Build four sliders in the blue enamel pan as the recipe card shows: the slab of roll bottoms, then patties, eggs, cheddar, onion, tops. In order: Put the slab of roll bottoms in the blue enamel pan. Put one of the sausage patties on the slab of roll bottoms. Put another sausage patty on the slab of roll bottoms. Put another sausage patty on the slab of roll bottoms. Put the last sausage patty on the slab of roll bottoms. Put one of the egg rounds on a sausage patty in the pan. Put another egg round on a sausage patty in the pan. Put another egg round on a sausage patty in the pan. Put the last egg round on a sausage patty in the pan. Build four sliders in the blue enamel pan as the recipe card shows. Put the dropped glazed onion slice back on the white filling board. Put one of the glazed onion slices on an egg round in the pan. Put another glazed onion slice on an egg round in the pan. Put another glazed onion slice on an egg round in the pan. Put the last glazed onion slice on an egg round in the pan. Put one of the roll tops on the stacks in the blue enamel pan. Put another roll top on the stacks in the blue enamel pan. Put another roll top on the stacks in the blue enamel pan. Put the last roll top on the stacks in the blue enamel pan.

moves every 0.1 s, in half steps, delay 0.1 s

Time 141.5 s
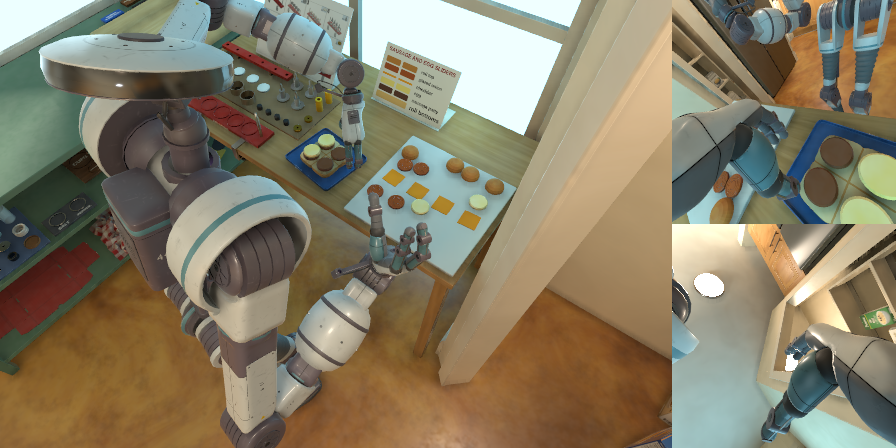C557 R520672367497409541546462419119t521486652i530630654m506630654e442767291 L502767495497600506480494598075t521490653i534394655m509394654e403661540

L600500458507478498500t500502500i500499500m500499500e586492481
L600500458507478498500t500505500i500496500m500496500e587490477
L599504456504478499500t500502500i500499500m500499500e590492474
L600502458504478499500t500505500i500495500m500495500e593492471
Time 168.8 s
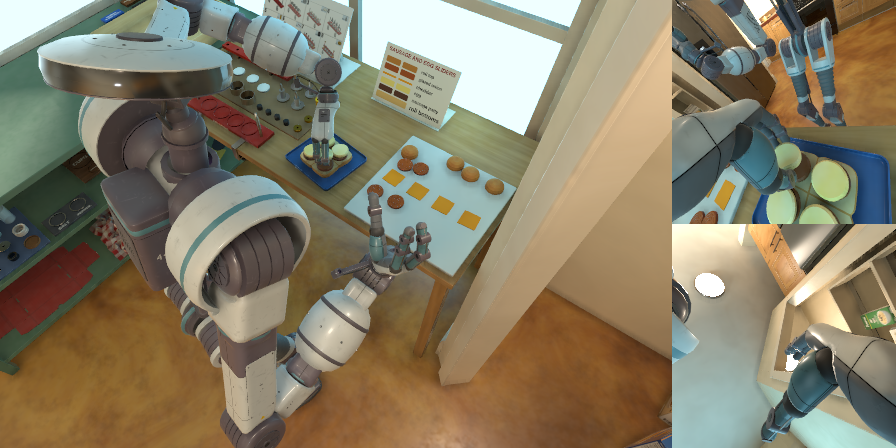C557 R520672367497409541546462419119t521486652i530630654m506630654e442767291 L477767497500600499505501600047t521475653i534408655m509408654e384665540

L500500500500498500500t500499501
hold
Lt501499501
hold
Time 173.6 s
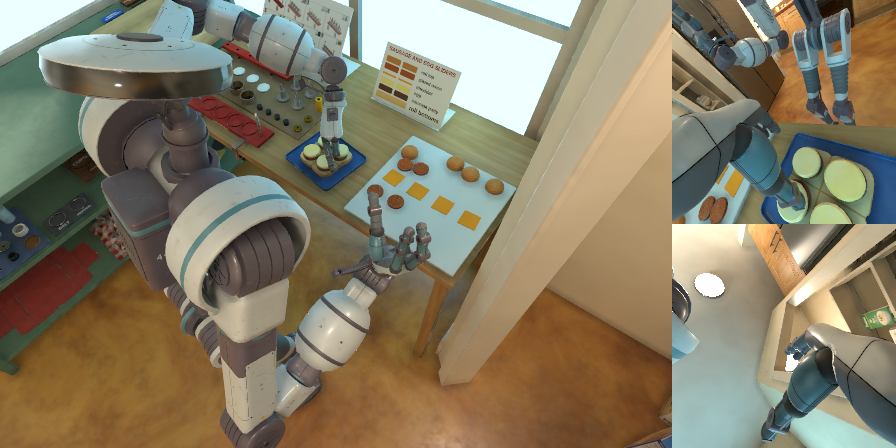C557 R520672367497409541546462419119t521486652i530630654m506630654e442767291 L486765496500600499493501600075t522506653i522375654m508446593e389665541

L581502484498466499500t500490500i500510500e542508497
L581502484499464498500t500489500i500510500e542506497
L581504484497464497500t500490499i500510500e540506496
L578504485497466497500t500490494i500510496e540504496
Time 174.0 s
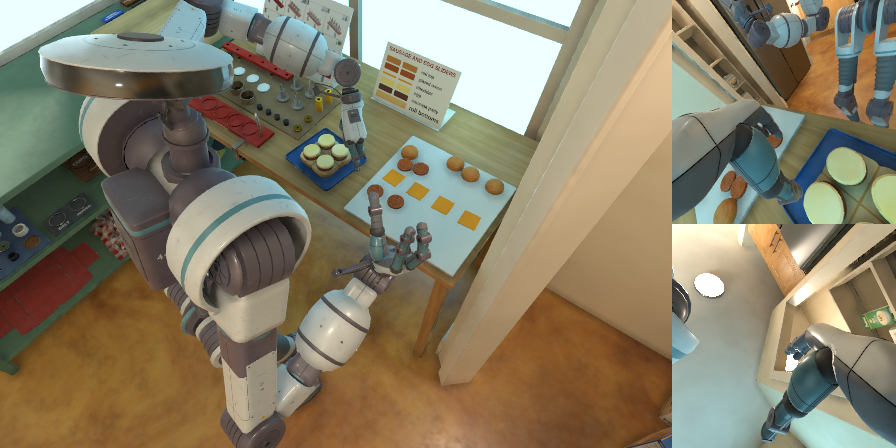C557 R520672367497409541546462419119t521486652i530630654m506630654e442767291 L503766492500600497469503595057t522494653i522388655m508446593e399666540

L578502485497466495500t502489487i501511491e538500496
L576504485499464496500t501495493
L576502485499464496500t501497493i501504492
L574504484497466495500t501495491i502505490
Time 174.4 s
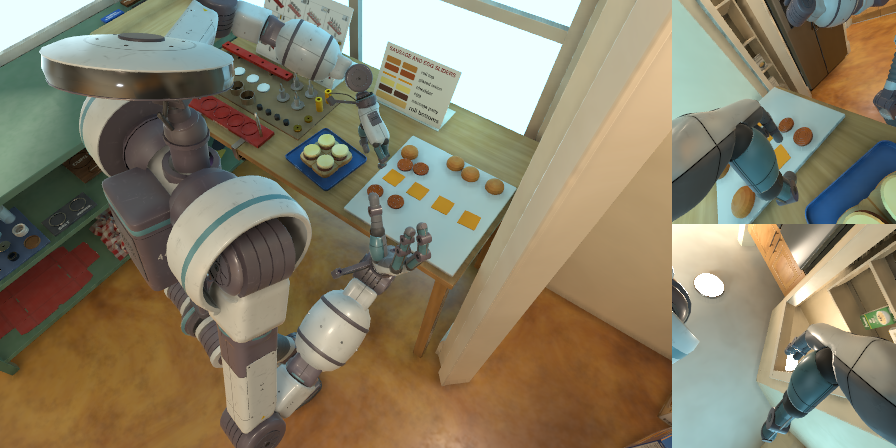C557 R520672367497409541546462419119t521486652i530630654m506630654e442768291 L520767489502600495446505584037t523481643i522402647m508446593e409666539

L561520487499472496500t500495492i501503492e544498491
L544540491499480498500t500497495i501503494e540508490
L524548494501488498500t501499497i500501497
L509544498t502500498
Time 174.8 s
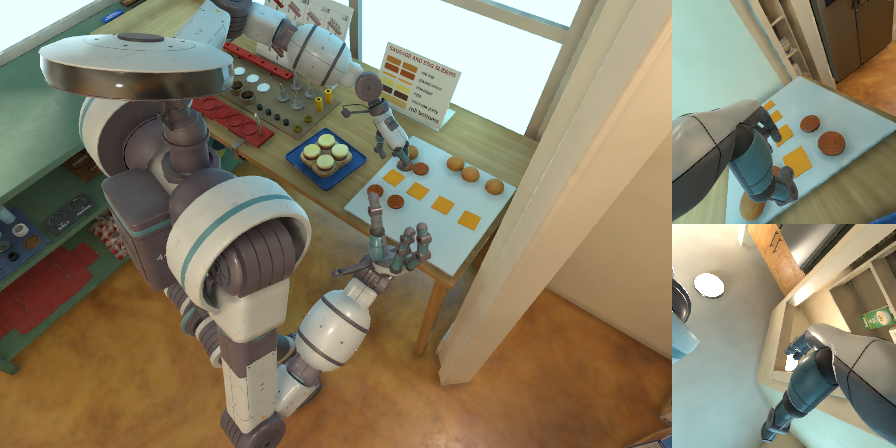C557 R520672366497409541546462419119t521486652i530630654m506630654e442767291 L534772486504600494429507570030t524477635i524407637m508446593e420668536

L500528500i500500499
L498512501t499500499
hold
Lt499500500
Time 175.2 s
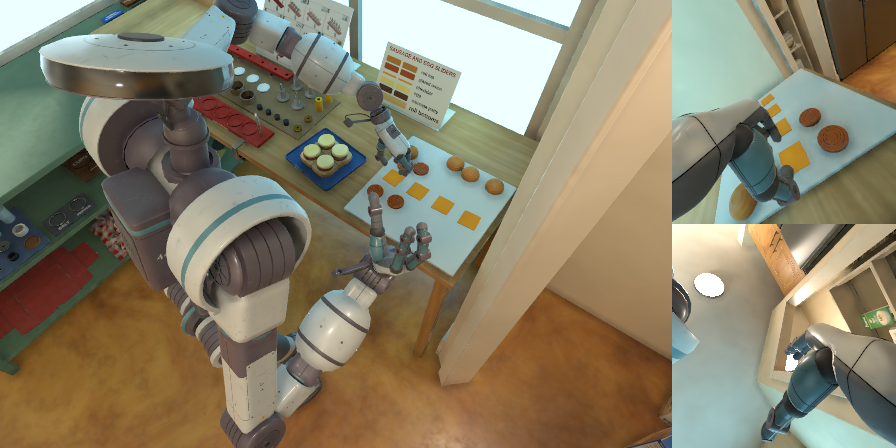C557 R520672367497409541546462419119t521486652i530630654m506630654e442767291 L535777486505600495429507570029t525476633i524407635m508446593e421670536

hold
L500510500499500498500
L498524499
L498536499498498499500
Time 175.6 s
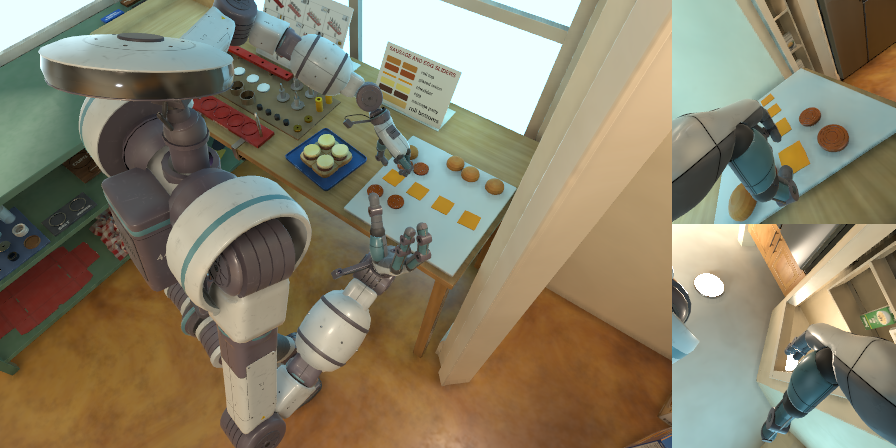C557 R520672367497409541546462419119t521486652i530630654m506630654e442767291 L535779486506600494429508570029t524476633i524407635m508446593e420671536

L500534500e503522497
L500524500e502514499
L500510500501500498500e500506500
Le498500499
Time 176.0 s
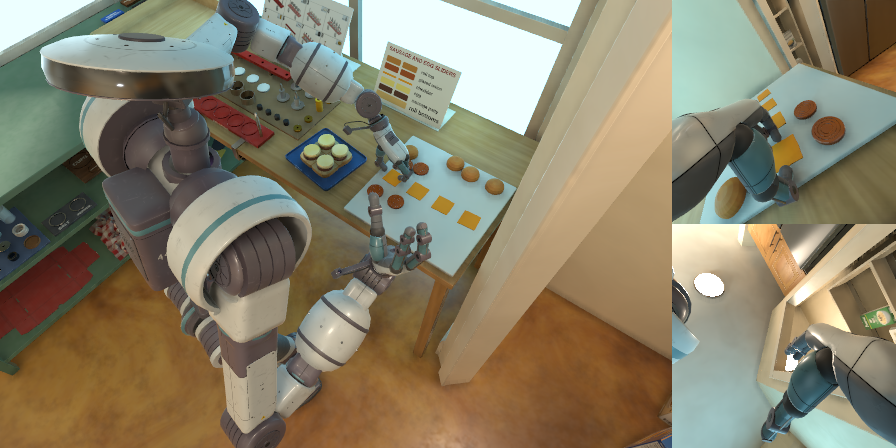C557 R520672367497409541546462419119t521486652i530630654m506630654e442768291 L535785486506600494428509569029t524476633i524407635m508446593e421676536

hold
hold
L501504498
L500506500
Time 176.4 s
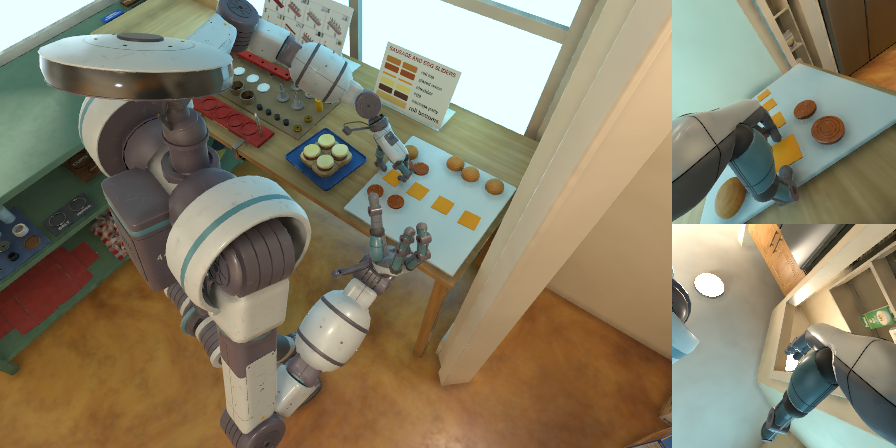C557 R520672367497409541546462419119t521486652i530630654m506630654e442767291 L535785486507600494428509569029t524476633i524407635m508446593e420676535

L500510500
L500512500
L500500500
hold
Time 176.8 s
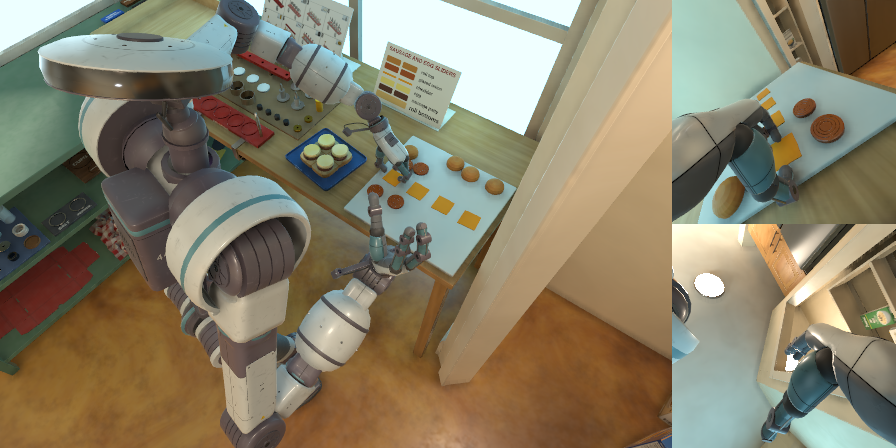C557 R520672367497409541546462419119t521486652i530630654m506630654e442767291 L535786486506600494428509569029t524476633i524407635m508446593e421677535

hold
hold
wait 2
L505500497499500502500
L508500492501500502500
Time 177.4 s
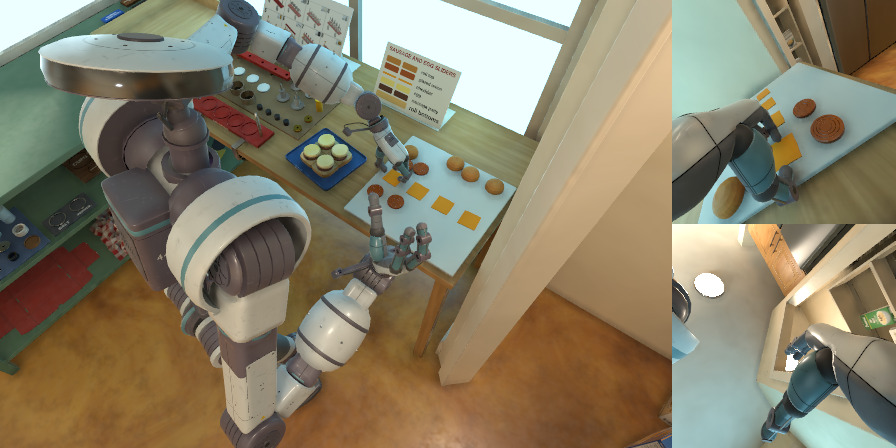C557 R520672367497409541546462419119t521486652i530630654m506630654e442767291 L535786486506600494428508569029t524476633i524407635m508446593e421677535

L510502492
L508502494503500503500
L503502497505500505500
L503504497505500505500
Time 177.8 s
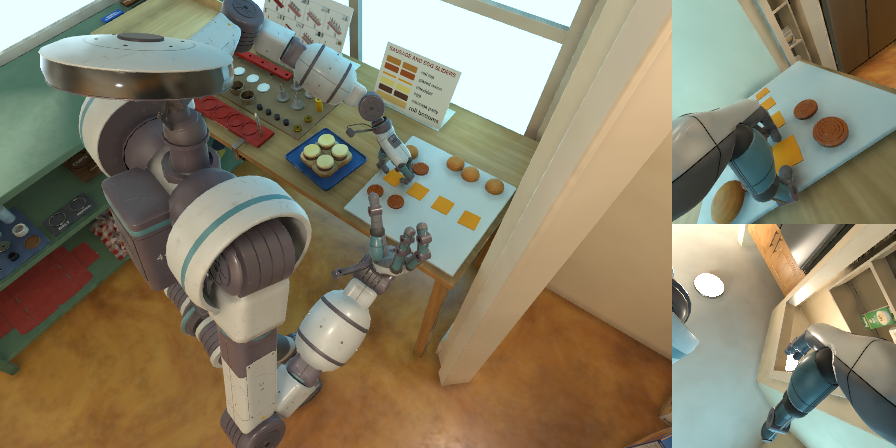C557 R520672367497409541546462419119t521486652i530630654m506630654e442767291 L536786485504600496428506569029t524476633i524407635m508446593e424675535

L501502498503500505500
hold
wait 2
Lt500497500i500504500
L500502500t500493500i501507500
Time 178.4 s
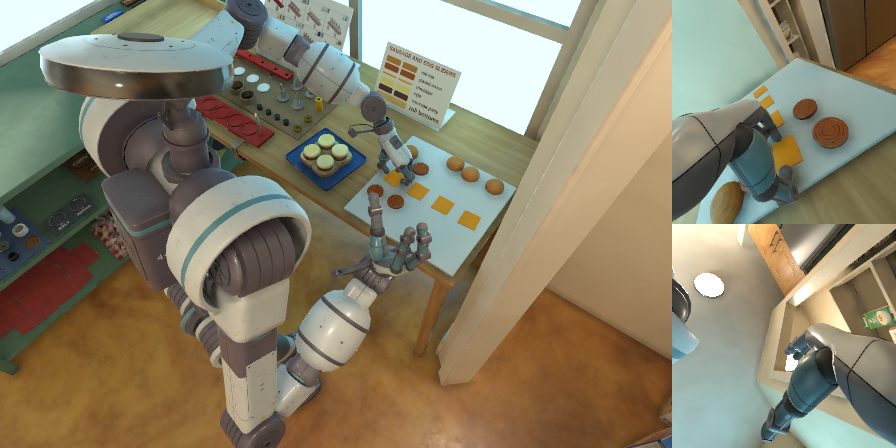C557 R520672367497409541546462419119t521486652i530630654m506630654e442767291 L536786485501600498428503569029t524476633i524407635m508446593e427673534

Lt500490500i501510500
Lt500497500i500501500
Lt500499499i500501499m500500498
L500502500t500499499i500501499m500501496
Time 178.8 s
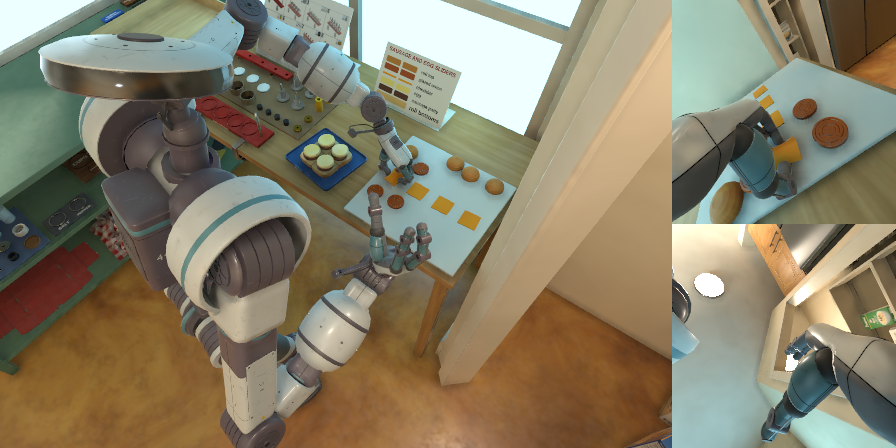C557 R520672367497409541546462419119t521486652i530630654m506630654e442767291 L536786485501600498428503569018t524469633i525415635m508446593e427673534

hold
L502502501i500503500m500500496
Lt500498500i500503500m500500496
L500502500t500498500m501500496
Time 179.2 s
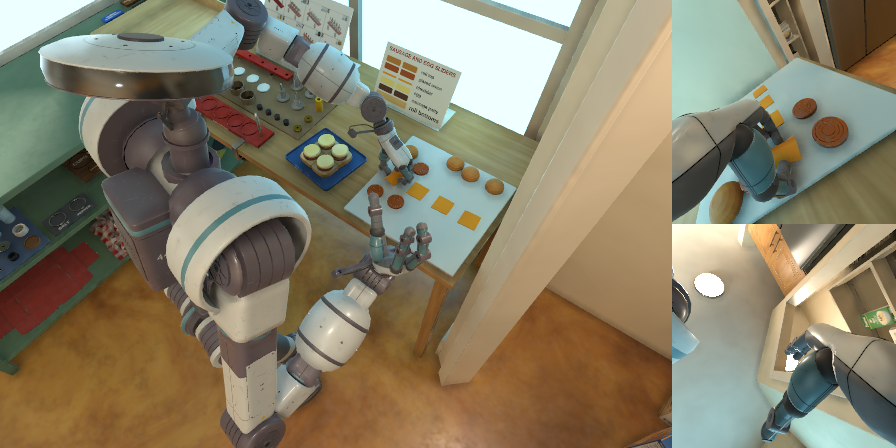C557 R520672367497409541546462419119t521486652i530630654m506630654e442767291 L536787485501600498428502569016t524468632i526416634m508447589e427673534

Lt500497500i500502500m501500496
Li500502500m500500496
Lt500498500
Lt500498500i500502500m500499497
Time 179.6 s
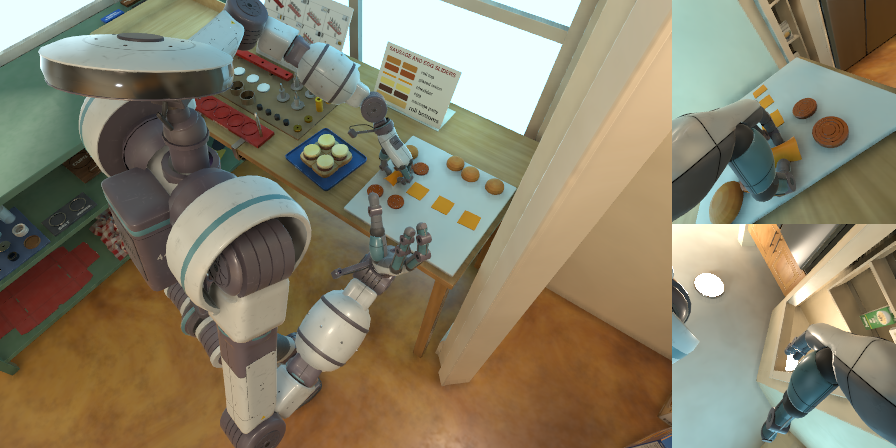C557 R520672367497409541546462419119t521486652i530630654m506630654e442767291 L536787485501600498428502569013t524465632i526419634m509446584e427673534

Lt500498500i500502500
L500502500t500498500
Lt500498500i500502500
Lm500499500
Lm500500501
Lm500500502
Lt500500501i500500501m500501503
L500504500m500500504
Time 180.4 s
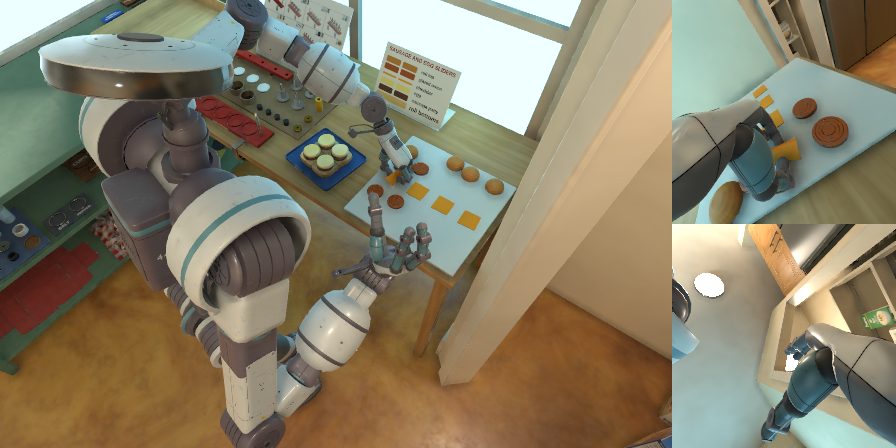C557 R520672367497409541546462419119t521486652i530630654m506630654e442767291 L536787485501600498428503569008t524462632i526422634m509445582e427673534

Lm500500504
L500504500m500500504
Lm500500504
hold
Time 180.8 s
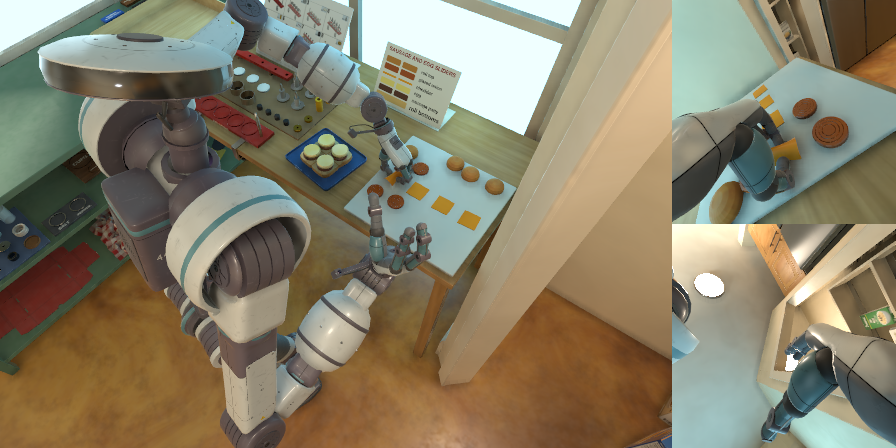C557 R520672367497409541546462419119t521486652i530630654m506630654e442767291 L536787485501600498428503569008t524462632i526422634m509446587e427673534

Lm500500503
Lt500499500
Lt500498500i500502500m500500499
Lt500497500m500500496
L500502500
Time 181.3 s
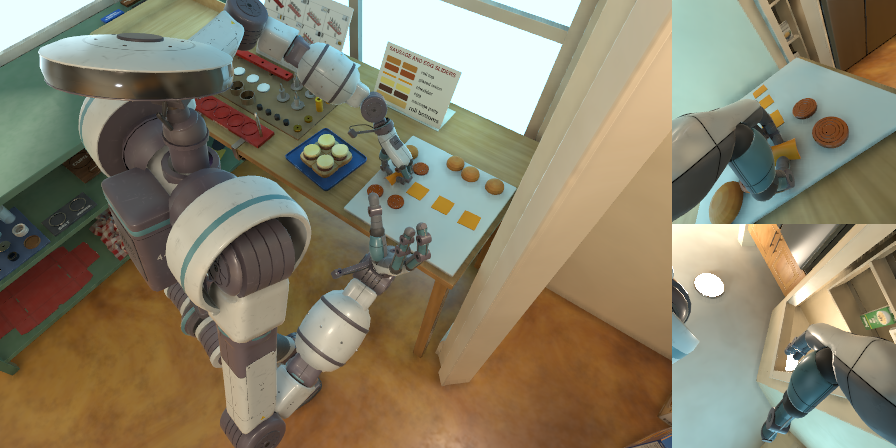C557 R520672367497409541546462419119t521486652i530630654m506630654e442767291 L536787485501600498428503569007t524461632i526423634m509446589e427673534

Li500502500m500500496
Lt500498500m500500496
Li500502500m500500496
L500500500t500498500i500502500m500500497
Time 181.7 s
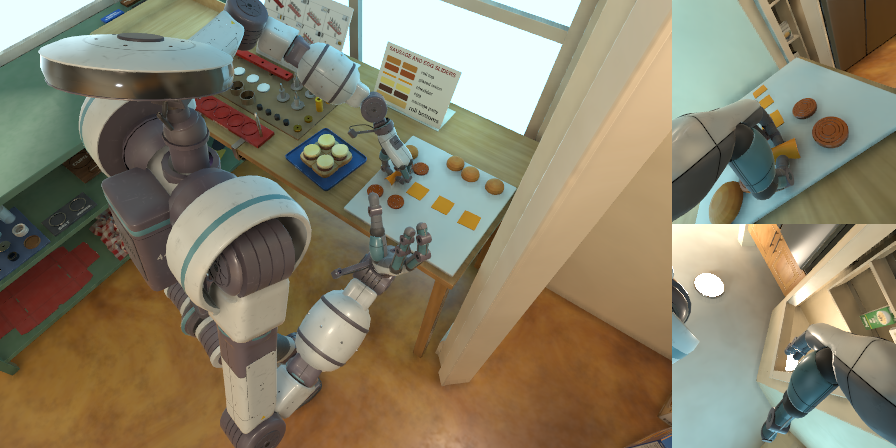C557 R520672367497409541546462419119t521486652i530630654m506630654e442767291 L536787485501600498428502569003t524459632i527425634m509446584e427673534

L500498500m500499498
L500488500
L499472502t500501501i500499501m500500503
L497450503m500501506
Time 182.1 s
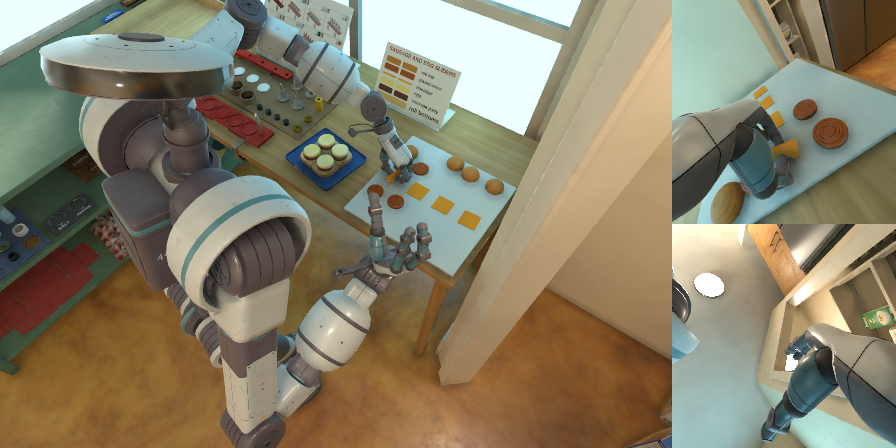C557 R520672367497409541546462419119t521486652i530630654m506630654e442767291 L536785485501600498428502569002t524458632i527426634m509445581e427673534

L491434504m500501507e483452510
L479422509m500500506e470442513
L464424517500502500500e450450516
L439452534500504500500m500500503e427472518
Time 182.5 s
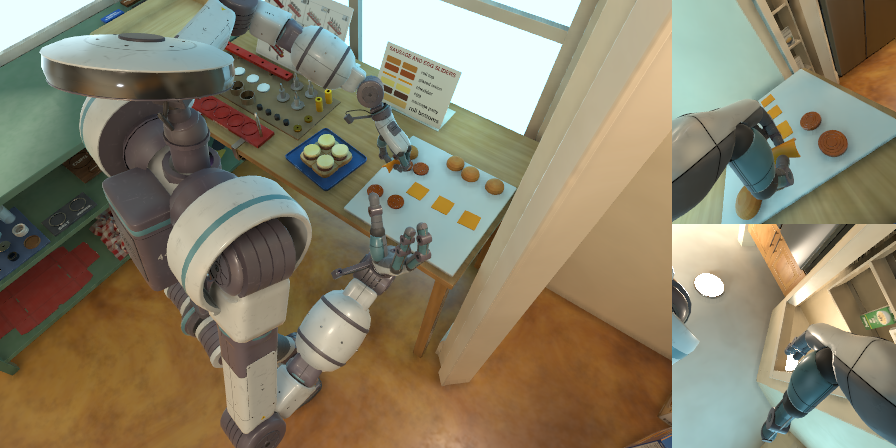C557 R520672366497409541546462419119t521486652i530630654m506630654e442768291 L533770486502600498428503569003t524459633i527425635m509446589e422663536

L417486546500504500500
L410500553501504502500
L408500552501504502500t500499500e404504510
L410500551499504502500e405502506
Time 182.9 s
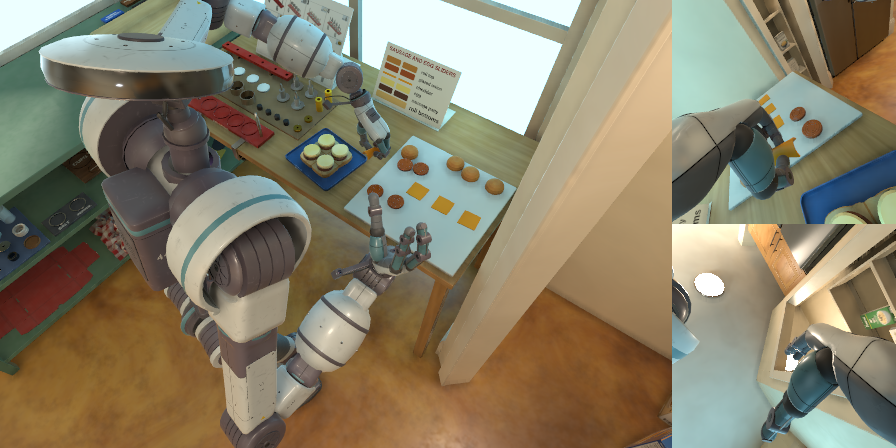C557 R520672367497409541546462420119t521486652i530630654m506630654e442767291 L513766497502600499430502572003t524459633i527425635m509446592e399660540

L410502551499504502500e406504502
L413506547501506502500e413506500
L425504542e424504497
L449512530e453506496
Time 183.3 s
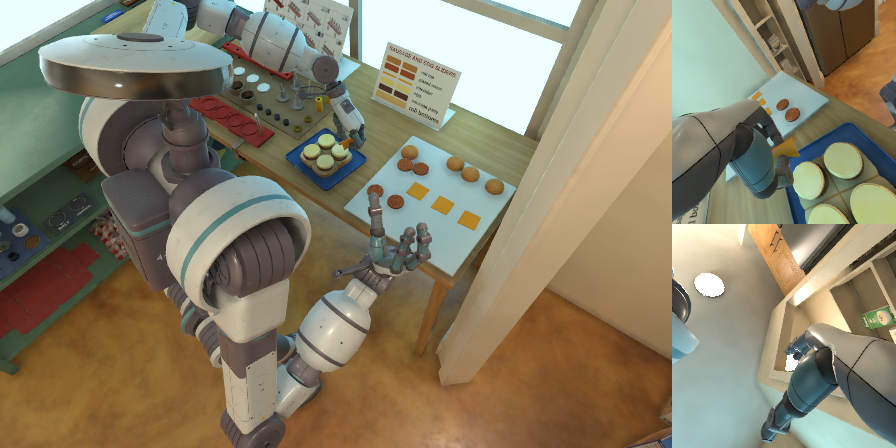C557 R520672367497409541546462420119t521486652i530630654m506630654e442767291 L497766506502600500432501574002t524458633i527425635m509446592e384661540

L473516518499502502500
L490512508
hold
hold
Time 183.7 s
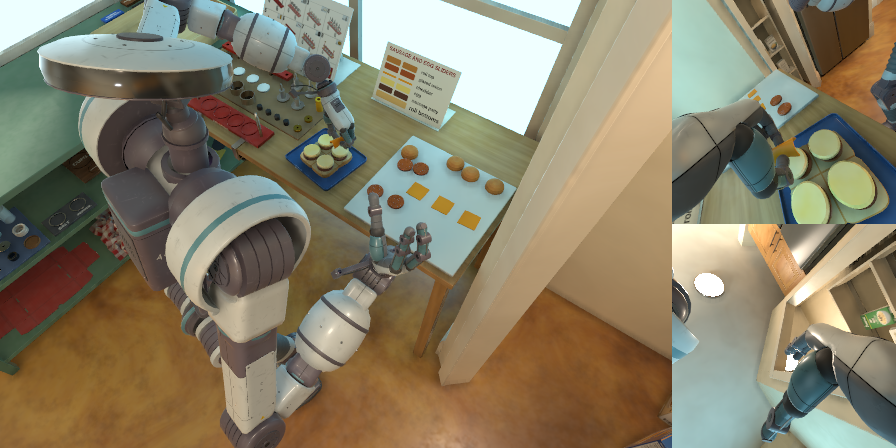C557 R520672367497409541546462419119t521486652i530630654m506630654e442767291 L491769509501600499433501574002t524458633i527425635m509446592e377662540

hold
L500516500
L500532500
L500540500
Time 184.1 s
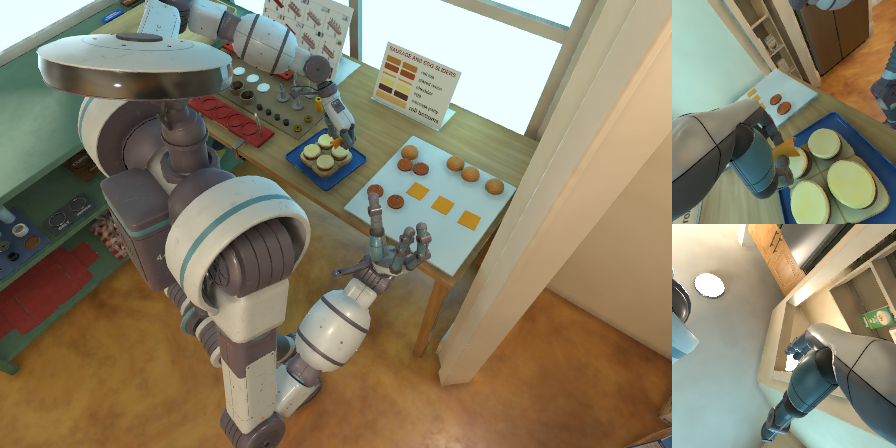C557 R520672366497409541546462419119t521486652i530630654m506630654e442767291 L491771509501600499433501574002t524458633i527425635m509446592e377663540

L502534501
L501520498
hold
hold
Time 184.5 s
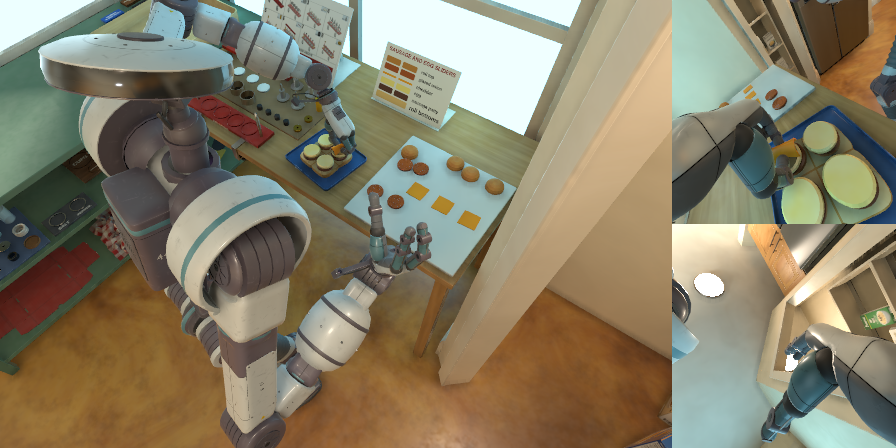C557 R520672367497409541546462419119t521486652i530630654m506630654e442767291 L492777509501600499433501574002t524458633i527425635m509446592e379667540

hold
hold
Lt500505501i499496501
Lt500512502i498488501m499500501
Lt500514500i498483501
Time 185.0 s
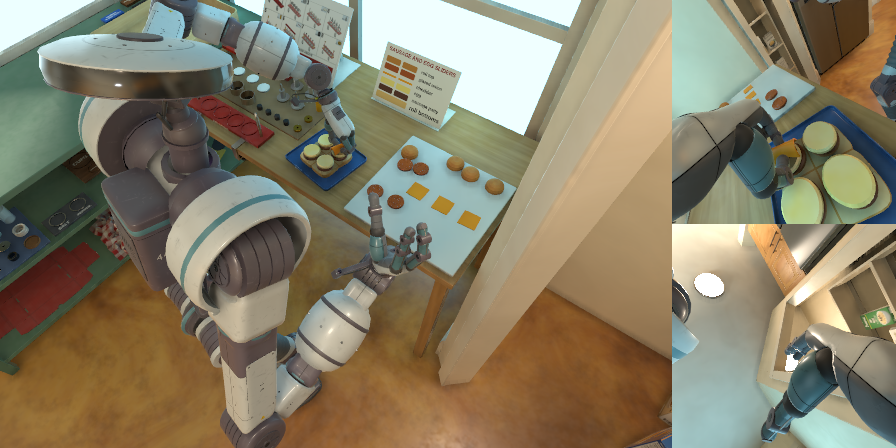C557 R520672367497409541546462419119t521486652i530630654m506630654e442767291 L492777509501600500433501574005t524460634i526423636m509446592e379667540

Lt500514501i498486501
Lt500509500i499492500
hold
hold
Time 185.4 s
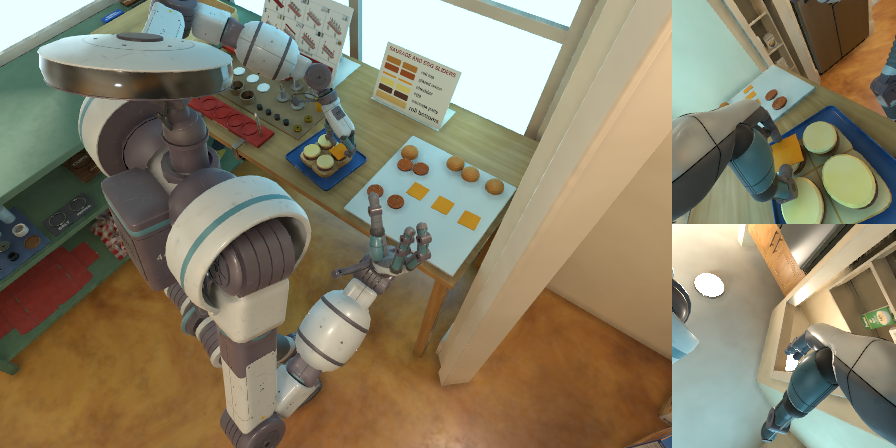C557 R520672367497409541546462419119t521486652i530630654m506630654e442767291 L491777509501600500433501574028t524475635i524407637m508446592e379667540

hold
hold
L502484499e501486502
L510466494e503478503
L527452482500498500500e516476502
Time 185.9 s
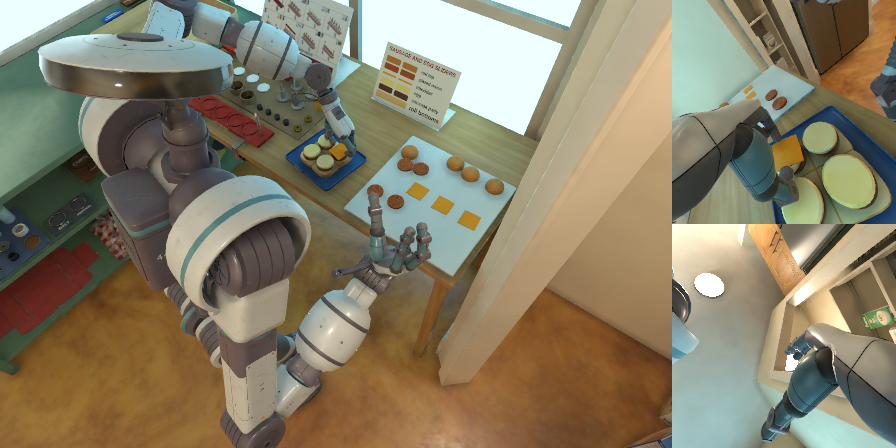C557 R520672367497409541546462419119t521486652i530630654m506630654e442767291 L492776509501600500433501574030t524477635i524406636m508446592e379666540

L549452470498498499500i500501500e534476503
L571470457498496499500e564484502
L585492446498496499500e584494502
L594500442499494498500e594496498
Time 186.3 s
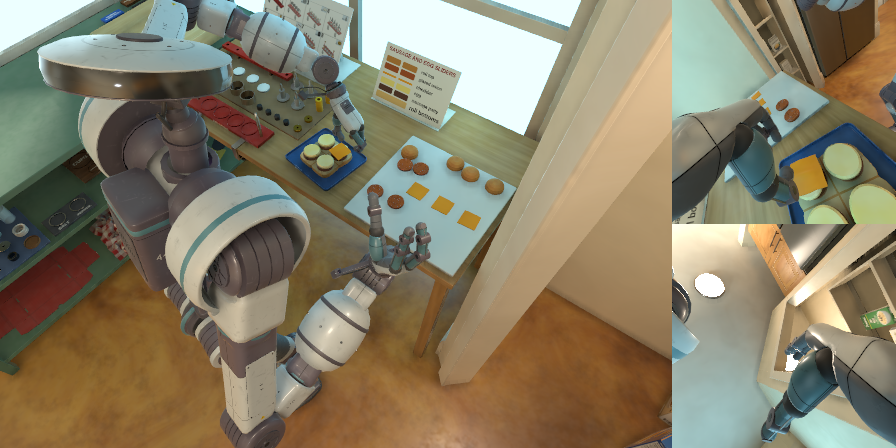C557 R520672367497409541546462419119t521486652i530630654m506630654e442767291 L501767503501600499431502573030t524477635i524407636m508446592e387661541

L593502444497494497500e595498494
L591498443497494497500t500500499i500500499e594498490
L590498441499494496500e595498486
L592500442499494496500e594498481
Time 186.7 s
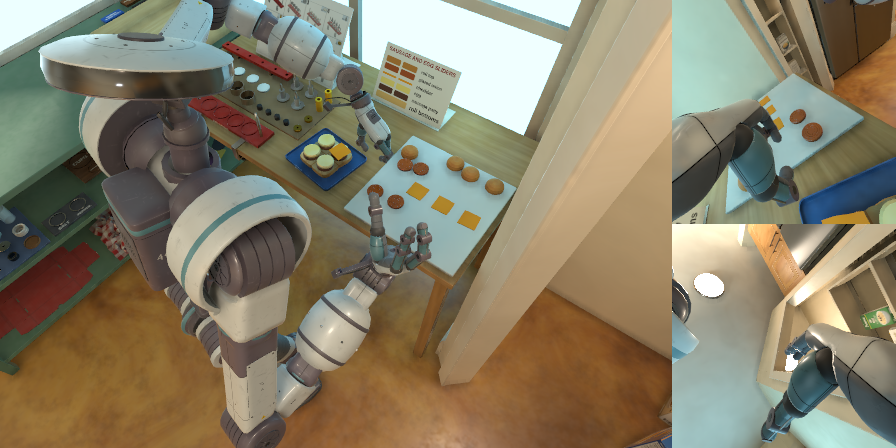C557 R520672367497409541546462419119t521486652i530630654m506630654e442767291 L521767491502600497429504570030t524477634i524407636m508446592e407660539

L593500444497494495500e595498477
L593500444e594498473
L589504445499496496500e589502470
L571524457499494496500e572516471
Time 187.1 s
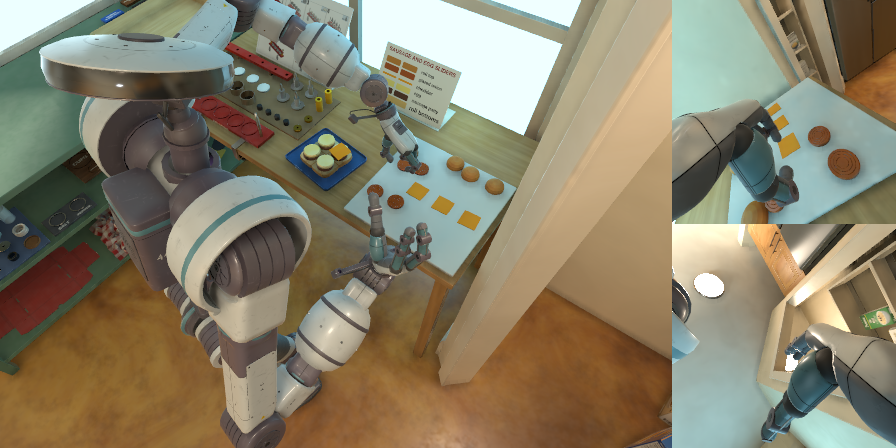C557 R520672367497409541546463419119t521486652i530630654m506630654e442768291 L541767479504600496426506567030t524477634i524407636m508446592e428660535

L547546471e552532476
L520554487e528538487
L507542498e510528494
L499524502e501516498
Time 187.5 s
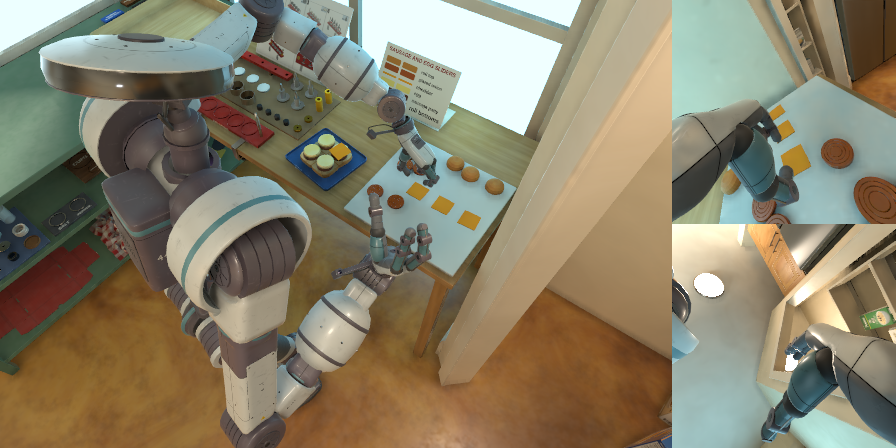C557 R520672366497409541546462419119t521486652i530630654m506630654e442767291 L552774471505600495425507565030t524477634i524407636m508446592e440665529

Le498504499
hold
hold
hold
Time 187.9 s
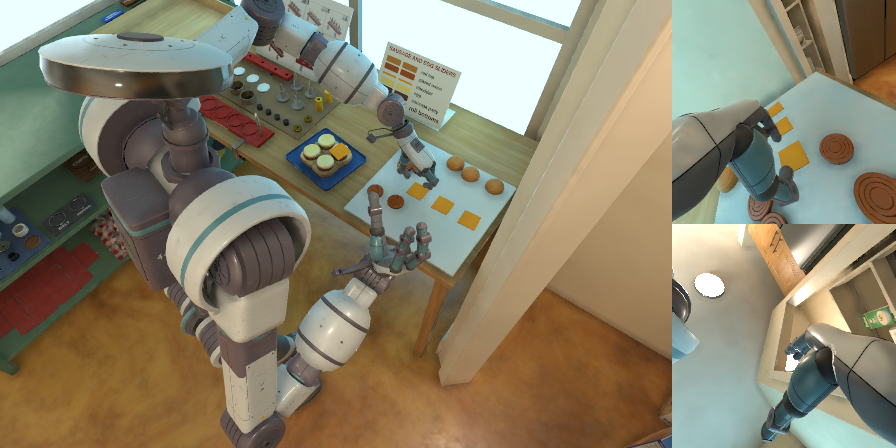C557 R520672367497409541546462419119t521486652i530630654m506630654e442767291 L552777472506600495425508565030t524477634i524407636m508446592e441667529

hold
L500516500
L500530500499498502500
L501536498
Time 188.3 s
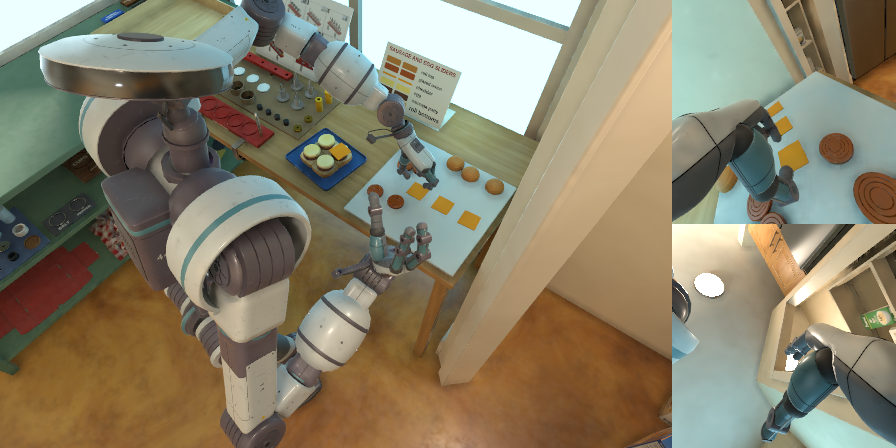C557 R520672367497409541546462419119t521486652i530630654m506630654e442767291 L552778472506600495425508565030t524477634i524407636m508446592e441668529

L504528501
L500518500
hold
hold
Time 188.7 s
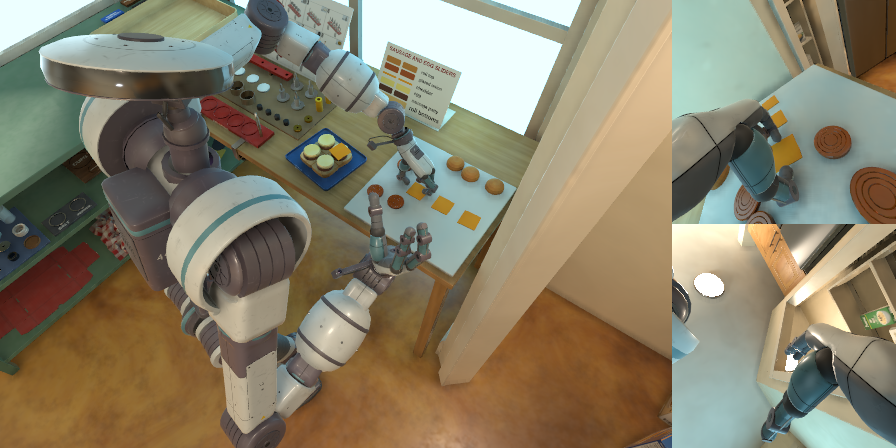C557 R520672367497409541546462419119t521486652i530630654m506630654e442767291 L552785471505600495424507565030t524477634i524407636m508446592e442673528

L500500500
L500502500
L500506500
L500510500e507498498
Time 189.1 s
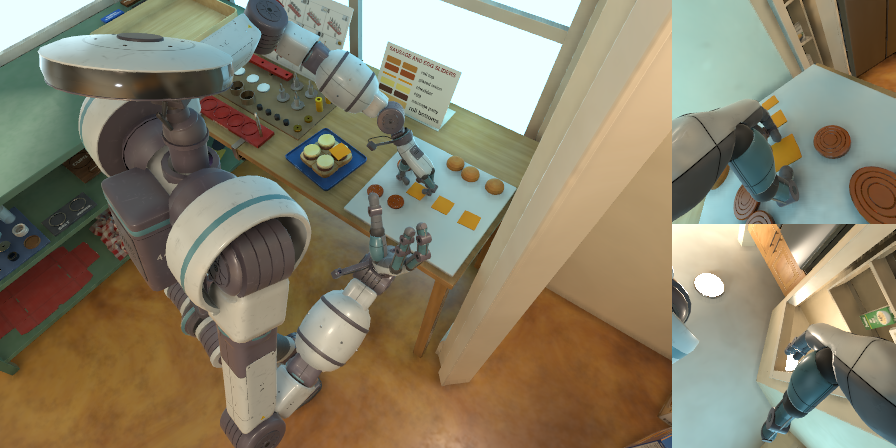C557 R520672367497409541546462419119t521486652i530630654m506630654e442767291 L552785472505600495424507565030t524477634i524407636m508446592e442673528

L500512500e507498498
L500500500
hold
hold
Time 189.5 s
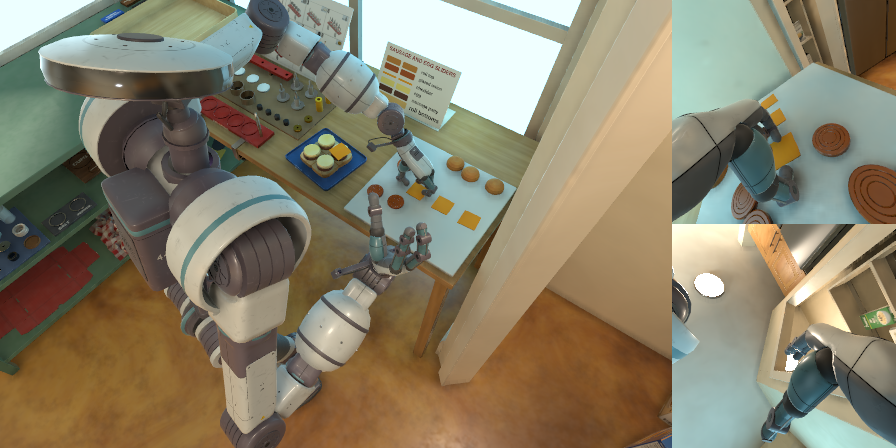C557 R520672367497409541546462419119t521486652i530630654m506630654e442767291 L552786472505600495424507565030t524477633i524407636m508446592e443672528

hold
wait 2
L502500501
L507500498
L510500494t499500500
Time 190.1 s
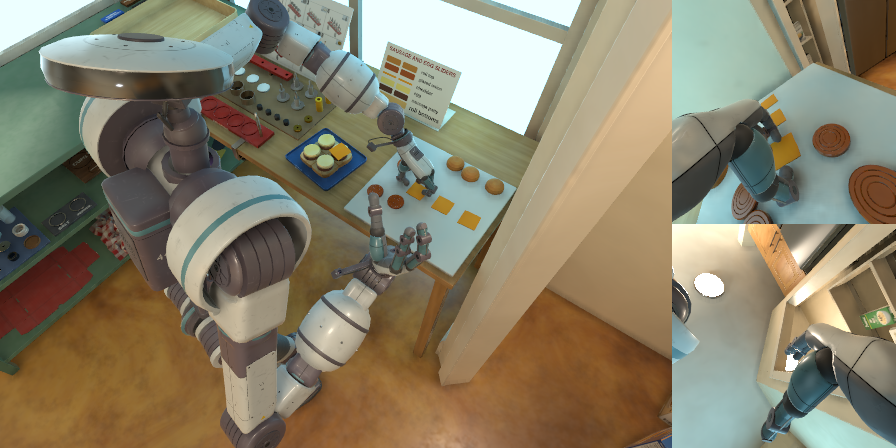C557 R520672367497409541546462419119t521486652i530630654m506630654e442767291 L552786472505600495424507565030t524477634i524407636m508446592e443673528

L510502492502500501500
L508502494504500501500
L505502495505500503500
L501504498504500507500
